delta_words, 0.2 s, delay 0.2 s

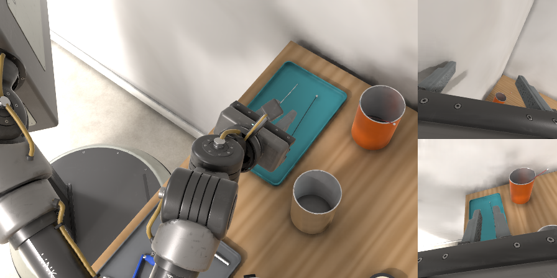R 64 809 471, 50 50 70, 79 6 -61, 22. L 2 544 770, 97 7 -22, -22 -4 -97, 110. Camera 993, -6 88 47, 100 7 0

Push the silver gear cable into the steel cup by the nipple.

R left 35 down 66 away 29 tipnear 15 cw 2 tipleft 11 open 1 L right 0 tipaway 0
